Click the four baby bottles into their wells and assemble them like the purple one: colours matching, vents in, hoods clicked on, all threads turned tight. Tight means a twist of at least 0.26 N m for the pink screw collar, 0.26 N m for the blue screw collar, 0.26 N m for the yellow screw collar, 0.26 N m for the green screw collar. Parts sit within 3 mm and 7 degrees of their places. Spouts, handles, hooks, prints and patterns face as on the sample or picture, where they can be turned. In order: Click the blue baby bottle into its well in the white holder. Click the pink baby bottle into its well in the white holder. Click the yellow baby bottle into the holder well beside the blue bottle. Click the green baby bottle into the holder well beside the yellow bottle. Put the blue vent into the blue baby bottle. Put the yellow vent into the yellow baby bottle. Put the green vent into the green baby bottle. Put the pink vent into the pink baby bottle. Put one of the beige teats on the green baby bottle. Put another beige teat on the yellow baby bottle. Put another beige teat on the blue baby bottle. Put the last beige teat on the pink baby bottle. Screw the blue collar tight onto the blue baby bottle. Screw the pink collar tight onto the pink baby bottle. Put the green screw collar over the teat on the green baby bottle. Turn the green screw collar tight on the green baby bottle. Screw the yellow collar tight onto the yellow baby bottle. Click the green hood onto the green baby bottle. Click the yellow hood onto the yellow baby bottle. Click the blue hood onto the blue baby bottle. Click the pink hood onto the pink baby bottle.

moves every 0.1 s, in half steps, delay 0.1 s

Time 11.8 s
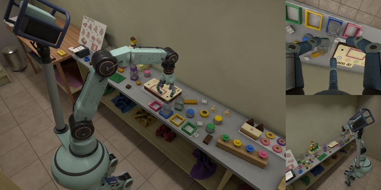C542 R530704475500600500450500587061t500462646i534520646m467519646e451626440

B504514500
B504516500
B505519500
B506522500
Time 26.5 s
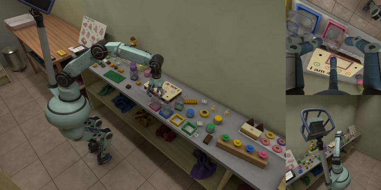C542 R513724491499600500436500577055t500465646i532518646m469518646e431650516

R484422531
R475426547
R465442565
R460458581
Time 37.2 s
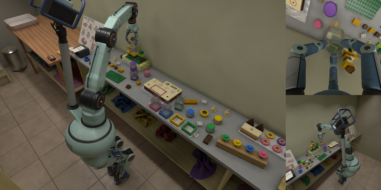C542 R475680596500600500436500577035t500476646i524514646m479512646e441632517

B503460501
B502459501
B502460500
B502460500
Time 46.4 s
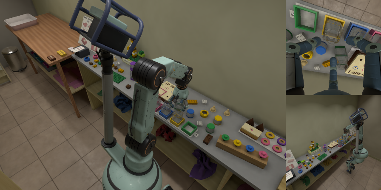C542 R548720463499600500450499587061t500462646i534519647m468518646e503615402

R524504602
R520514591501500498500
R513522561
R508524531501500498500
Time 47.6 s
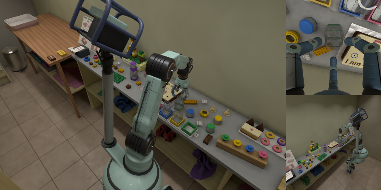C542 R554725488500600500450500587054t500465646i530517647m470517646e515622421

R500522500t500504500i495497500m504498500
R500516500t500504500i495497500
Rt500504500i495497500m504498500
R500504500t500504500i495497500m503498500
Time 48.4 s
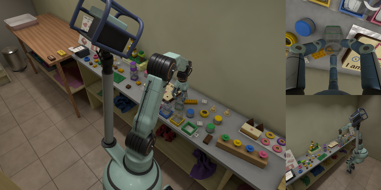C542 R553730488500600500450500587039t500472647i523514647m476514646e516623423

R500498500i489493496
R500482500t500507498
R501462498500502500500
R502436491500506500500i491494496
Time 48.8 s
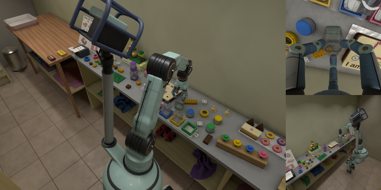C542 R554727488500600500450500587037t500473646i521512646m476513646e515623423

R503414481500508500500m509496497
R506406465500510500500
R511410447500510500500t500509497i490493495m510495496
R514420428500512500500t500510497i488492495m512494496
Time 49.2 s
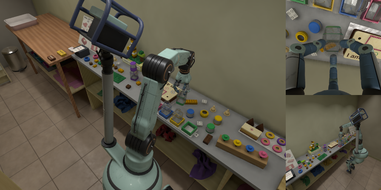C542 R555709483500600501456500590036t500473646i521512646m477514646e511619414

R516436414499512502500t500511496i487492494m513493495
R519454403497512500500
R520470399497512500500
R519492403500512500500
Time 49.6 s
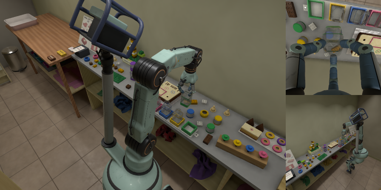C542 R558696463500600501464500593036t500473646i521512646m477514646e503614401

R517514409498512499500
R515540426497510500500
R512562442497510500500
R510578461498508499500
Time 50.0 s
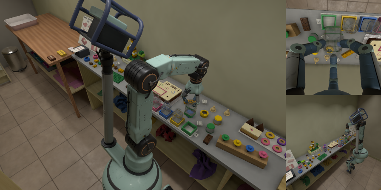C542 R561699446500600501471499596036t500473646i521512646m477514646e495613395

R505580478498506499500
R502564488
R501542496500502500500
R501520498t500509497i489493496m510493496
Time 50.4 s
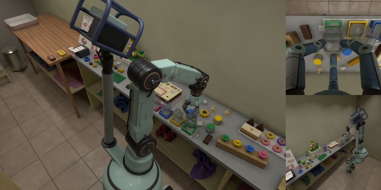C542 R563716440500600500476500597036t500473646i521512646m477514646e498613397

R500506500t500507498i491494497m508494497
hold
hold
R499504502499498502500t500509497i489493495m511494496
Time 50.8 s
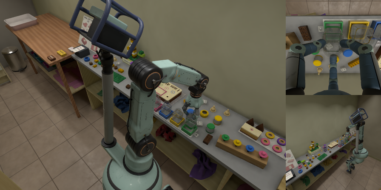C542 R563718440500600500476500597036t500473647i521512647m477513646e499614398

R496510502499496502500t500513495i484491492m516491493
R497518500t500514495i484490492
R500526500t500514494
R502530501
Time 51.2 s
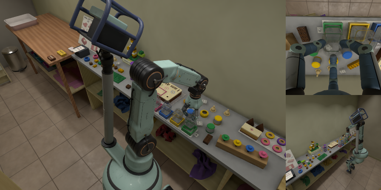C542 R562721440499600500475500597036t500473646i521512646m477513646e500614399

R500532500
R500530500
R500528500
R500524500
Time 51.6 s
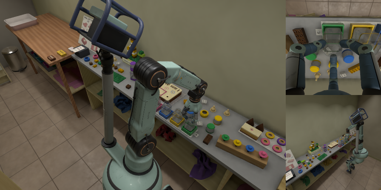C542 R562728440499600500475500597035t500474646i521512646m477514646e503614401

R500524500t500514495i483490492m517489492
R500528500t500516494i479488489m519488491
R500530500t500517493i477487488m521487490
Rt500518493i477487488m522487489
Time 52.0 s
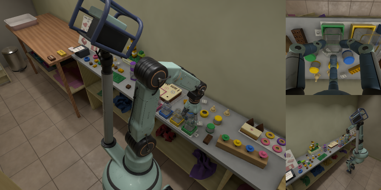C542 R562729440500600500475500597035t500474646i521511645m478513645e504615402

R503526500
R503514500
R501500498
R501500498
hold
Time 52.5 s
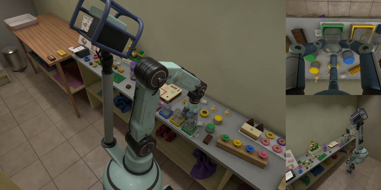C542 R562729440499600500475500597035t500474646i521511645m478514645e504615402

hold
R503498500
R503494500
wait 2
Rt500514494i482490491m517489492
R501498498t500505499i493496498m506496498
Rt500499500i501500500m499500500
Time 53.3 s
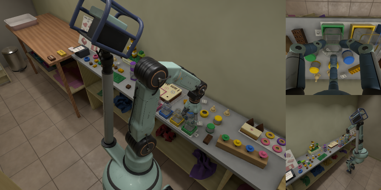C542 R562729440499600500475500597035t500474646i521511646m477514645e504615402

R503496500t500497500i503501500m498501500
R503482500t500495500i504502500m496502500
R503468497
R515460489t500498500m499501500
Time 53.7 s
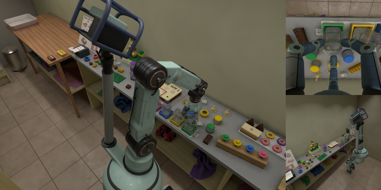C542 R562727440499600500475500597042t500470646i524513646m475515646e503614401

R534460479i503502500m499500500
R558474463t500499500i503502500m499500500
R576492451i503502500m498500500
R585500444
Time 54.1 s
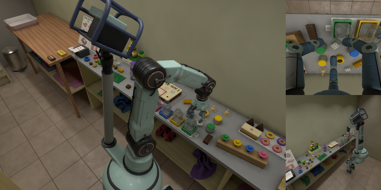C542 R572719434499600500475500597048t500468646i528515646m473516646e503614400

R586504442t500499500i501501500
R589506442
R589508442
R588508443
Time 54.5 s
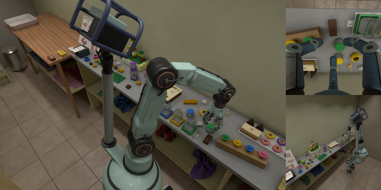C542 R591720421499600500475500597050t500467646i529516646m471516646e514617404

R589506442
R588506443500500497500
R588506443
R589506442
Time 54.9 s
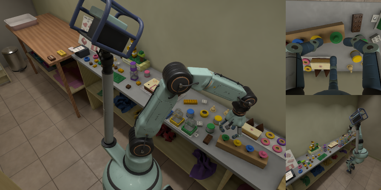C542 R610721408499600500475499597050t500466646i529516646m471516646e529623403

R586508442
R578514448
R566520456
R545524472
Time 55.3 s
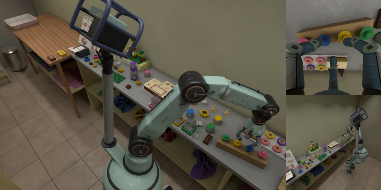C542 R628724396499600500475499597050t500466646i529516646m471516646e545631399

R522526487
R507516495
hold
hold
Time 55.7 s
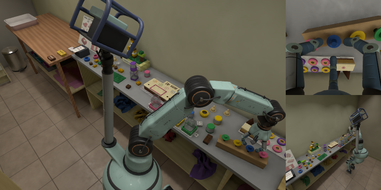C542 R633728393499600500475500597050t500466646i529516646m471516646e551636397

hold
R499506502t500505500i496498500m503498500
R497514503
R497520503t500505500i496498500
R499522502t500505500i496498500m503498500
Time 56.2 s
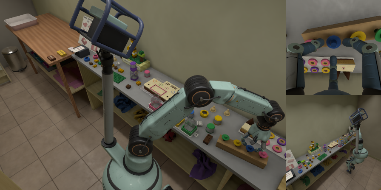C542 R632729393500600500475500597045t500470646i526515646m473515646e551636397

R502518501t500505500i496498500m503499500
R500512500t500505500i496498500m503499500
R500508500t500505500i496498500m503499500
Rt500505500i496498500m503498501
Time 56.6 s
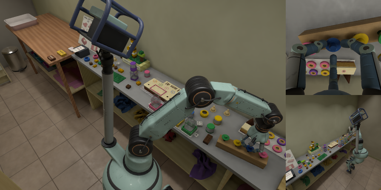C542 R632733394500600500475500597035t500476646i522513646m476514646e552637398

Rt500505500i496498500m503498501
Rt500505500i496498500m503498500
Rt500505500i496498500m505497500
R500502500t500505500i496498500
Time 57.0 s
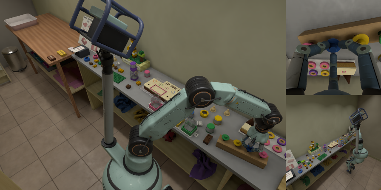C542 R632733394500600500475500597025t500483646i518510646m480512647e552637398

Rt500505500i496498500m504497500
R500502500t500499500i496497500m505497500
Ri500499500m505497500
Rt500504498i497498498m503498498
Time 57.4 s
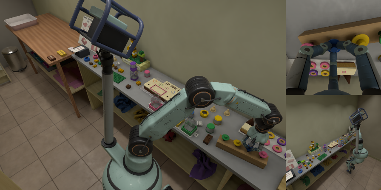C542 R632733394500600500475500597016t500486647i514509647m484509647e552637398

R500500500t500509497i492496496m506497496
R500486500t500512495i489495494m509496494
R500466500t500508497i491495496m508496496
R500442500i491494495m508495496
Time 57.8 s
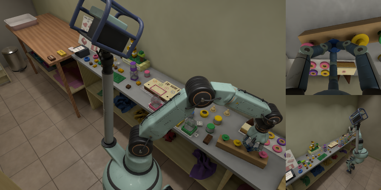C542 R632732394500600500475500597014t500488646i514508646m485509646e552637398

R499422502
R493416505m508494496
R485418511
R463434529
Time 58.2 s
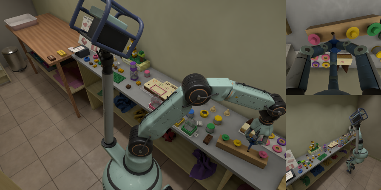C542 R632719394500600500475500597014t500488646i513508646m485509646e547633398

R439452547t500508496i491493495m509494495
R423472560
R417486563t500509495i489493494m510494494
R416492565t500510495i488492493m511493494
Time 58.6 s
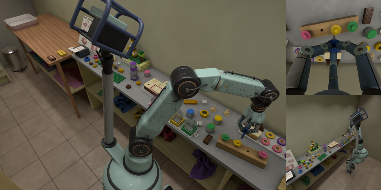C542 R622706402500600500475500597014t500488646i513508646m485508646e534625401

R416492565
R413492568
R413492568
R414492566
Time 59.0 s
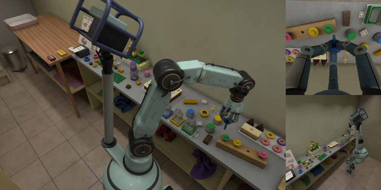C542 R601704418500600500475501597013t500488646i513508646m486508646e518618403

R416492565
R414494566
R413494568
R416492568
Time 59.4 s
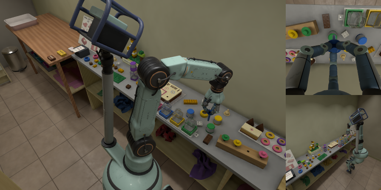C542 R582702433501600500475501597013t500488646i513508646m486508646e505615401

R417492566
R416492568
R413492568
R413492568
